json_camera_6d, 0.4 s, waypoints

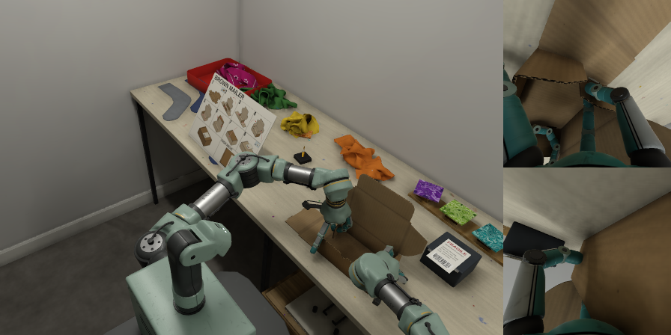R 423 297 1162, 55 14 83, -64 -56 52, 6, tips 0 -15 132, 5 6 132, -7 6 132. L 272 203 1255, 14 68 72, -28 -67 69, 73, tips 0 5 145, 100 -59 124, -12 -4 145. Base. Camera 984, 3 -77 -63
{"right": {"position": [0.423, 0.297, 1.162], "rotation": [-0.540, 0.813, 0.218, -0.640, -0.565, 0.521], "gripper": 0.006, "thumb": [0.000, -0.015, 0.132], "index": [0.005, 0.006, 0.132], "middle": [-0.007, 0.006, 0.132]}, "left": {"position": [0.272, 0.203, 1.255], "rotation": [-0.950, 0.295, -0.099, -0.280, -0.667, 0.690], "gripper": 0.073, "thumb": [0.000, 0.005, 0.145], "index": [0.100, -0.059, 0.124], "middle": [-0.012, -0.004, 0.145]}, "base": [0.000, 0.000, 0.000]}

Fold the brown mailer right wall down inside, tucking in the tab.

{"right": {"position": [0.424, 0.299, 1.163], "rotation": [-0.527, 0.813, 0.247, -0.629, -0.569, 0.530], "gripper": 0.000, "thumb": [0.000, -0.010, 0.129], "index": [-0.001, -0.001, 0.126], "middle": [-0.001, 0.001, 0.127]}, "left": {"position": [0.273, 0.208, 1.260], "rotation": [-0.949, 0.298, -0.103, -0.285, -0.671, 0.685], "gripper": 0.067, "thumb": [0.000, -0.005, 0.138], "index": [0.095, -0.054, 0.129], "middle": [-0.001, 0.007, 0.137]}, "base": [0.000, 0.000, 0.000]}
